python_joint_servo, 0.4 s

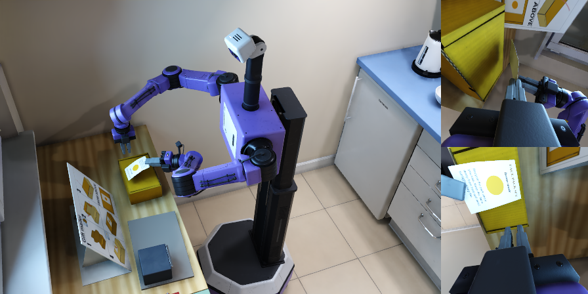R joints 76 46 99 90 -65 -108 -19, 548 -228 164, 0 0 -100, 99 11 0, 13. L joints 81 -1 56 103 -39 98 7, 460 -140 153, 89 -40 -22, 25 4 97, 0. Torso joints 759. Base. Camera 540 1340 1629, -20 -70 -69, -97 24 3
right.servo_j([1.322, 0.811, 1.730, 1.579, -1.140, -1.881, -0.326])
right.gripper.move(0.013)
left.servo_j([1.422, -0.011, 0.975, 1.806, -0.676, 1.710, 0.126])
left.gripper.move(0.000)
torso.move(0.759)
base.move(0.000, 0.000, 0.000)

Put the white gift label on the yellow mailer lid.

right.servo_j([1.320, 0.812, 1.730, 1.579, -1.141, -1.879, -0.329])
left.servo_j([1.388, -0.065, 1.004, 1.731, -0.651, 1.689, 0.110])
